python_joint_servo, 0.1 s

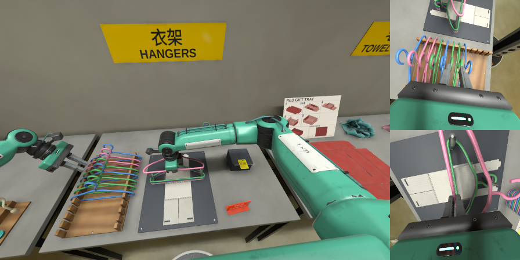R joints 77 11 -99 93 73 -80 -5, 520 57 132, 4 -1 -100, 100 0 4, 6. L joints 49 75 -57 91 115 -77 -82, 528 446 212, -1 -57 -82, -100 0 2, 22. Torso joints 755. Base. Camera 137 -5 744, 73 -8 -68, -11 -99 0
right.servo_j([1.337, 0.185, -1.725, 1.626, 1.279, -1.393, -0.080])
right.gripper.move(0.006)
left.servo_j([0.850, 1.308, -1.002, 1.594, 2.002, -1.337, -1.434])
left.gripper.move(0.022)
torso.move(0.755)
base.move(0.000, 0.000, 0.000)

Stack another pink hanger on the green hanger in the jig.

right.servo_j([1.328, 0.200, -1.712, 1.600, 1.320, -1.394, -0.129])
right.gripper.move(0.000)
left.servo_j([0.812, 1.311, -1.007, 1.580, 1.999, -1.294, -1.481])
